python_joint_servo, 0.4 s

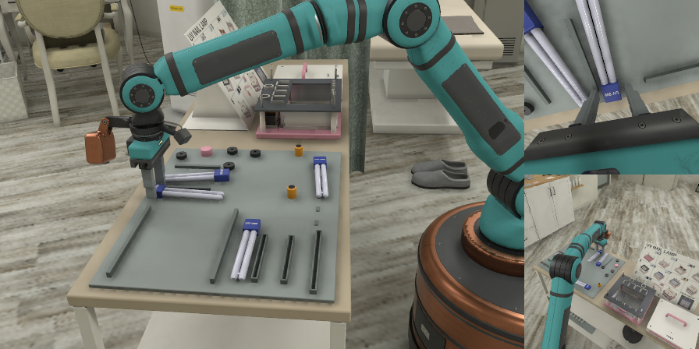R joints -44 34 71 0 74 23, 721 638 30, 2 1 -100, -36 93 0, 46. Camera -35 1363 610, 48 -73 -48, -85 -53 -5
arm.servo_j([-0.769, 0.587, 1.231, -0.005, 1.300, 0.401])
arm.gripper.move(0.046)

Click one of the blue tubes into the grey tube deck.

arm.servo_j([-0.769, 0.584, 1.234, -0.005, 1.292, 0.401])
arm.gripper.move(0.000)
